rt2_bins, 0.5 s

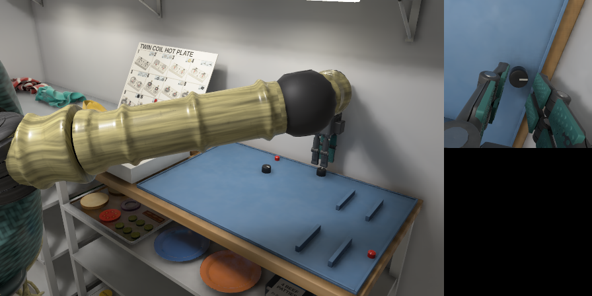R 888 -444 928, 0 0 -100, 100 0 0, 34. Base. Camera -146 -884 1444, 71 58 -41, 63 -77 0

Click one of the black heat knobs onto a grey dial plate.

0 128 128 120 128 128 128 178 128 128 128
